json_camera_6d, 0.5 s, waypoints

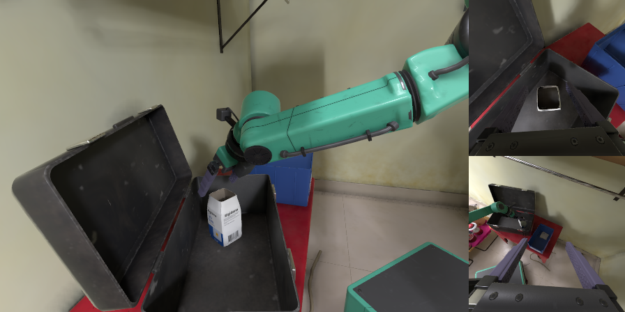R 360 -466 637, -69 68 24, -5 -38 92, 80. L -37 67 578, -35 59 73, 76 -28 59, 80. Camera 847, -5 -93 -36
{"right": {"position": [0.360, -0.466, 0.637], "rotation": [-0.719, -0.627, -0.298, -0.052, -0.379, 0.924], "gripper": 0.080}, "left": {"position": [-0.037, 0.067, 0.578], "rotation": [-0.546, -0.762, 0.348, 0.760, -0.276, 0.588], "gripper": 0.080}}

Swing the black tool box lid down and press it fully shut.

{"right": {"position": [0.357, -0.508, 0.620], "rotation": [-0.719, -0.628, -0.299, -0.052, -0.380, 0.924], "gripper": 0.080}, "left": {"position": [-0.039, 0.025, 0.561], "rotation": [-0.545, -0.763, 0.348, 0.760, -0.276, 0.588], "gripper": 0.080}}
